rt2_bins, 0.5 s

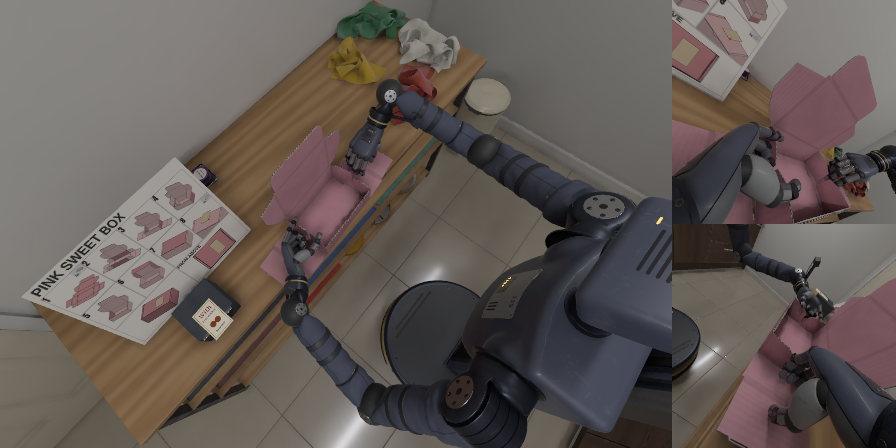R 601 -144 907, -1 6 -100, -8 99 6, 40, tips 15 19 124, 21 75 125, 4 74 125, -12 75 122, -27 77 109. L 581 133 929, 7 -99 -11, -100 -8 6, 38, tips 18 -20 124, 20 -102 125, 6 -43 74, -10 -40 66, -21 -39 59. Base. Camera 310 287 1749, 26 -25 -93, -76 -65 -4

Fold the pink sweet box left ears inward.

0 125 164 126 128 128 128 149 128 128 128 128 128 128 128 128 128 128 128 128 128 128 128 128 128 128 128 128 128 152 128 128 128 128 128 128 128 128 128 128 128 128 128 128 128 128 128 128
